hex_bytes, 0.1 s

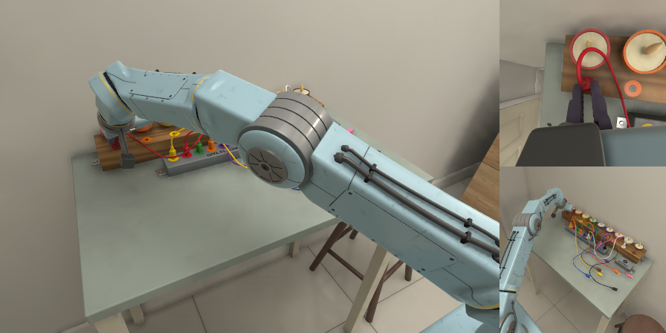R -300 376 604, -41 79 46, 74 -1 67, 11. Base. Camera 1244, 1 60 80, 100 -2 0

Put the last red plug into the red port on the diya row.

7DE801829800800800FFF800800800
